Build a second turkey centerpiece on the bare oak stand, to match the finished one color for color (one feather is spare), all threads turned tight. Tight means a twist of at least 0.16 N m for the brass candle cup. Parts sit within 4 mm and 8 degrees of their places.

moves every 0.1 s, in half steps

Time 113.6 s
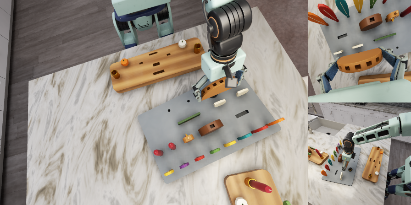C569 R531646309507598482407501464129e497541394

R415500553502506503500
R412504552502506503500
R413506554501506502500
R413506554503506501500
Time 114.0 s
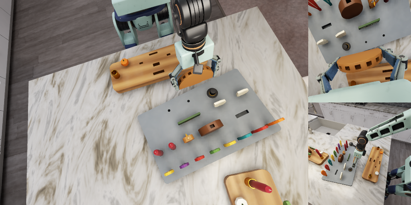C569 R512647321506598482405500468129e487530401

R413508554503506501500
R414510551501506502500
R416512550501506502500
R417516552503506501500
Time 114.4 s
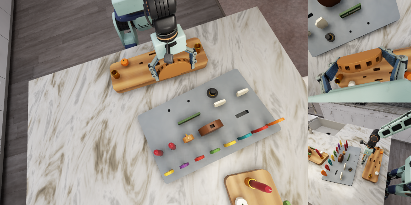C569 R494649332505598483404500472129e478523408

R417520552503506501500
R425526546
R442528536501504502500
R463530523
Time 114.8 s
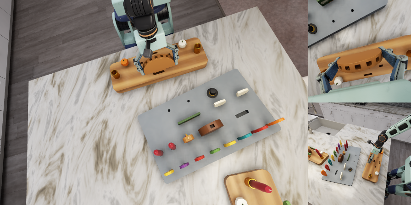C569 R479655341505598483403500475129e470520410

R483524511
R493514504
hold
hold
hold
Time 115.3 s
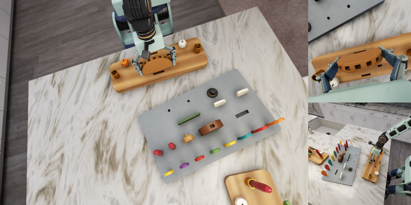C569 R478658342504598483403500475129e470521408

R502502499
R502508499497500499500
R500510500
R500510500
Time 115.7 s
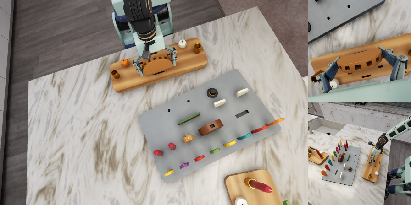C569 R478659342504598482403500475129e470521408

R500508500
R500508500
R500510500
R500510500
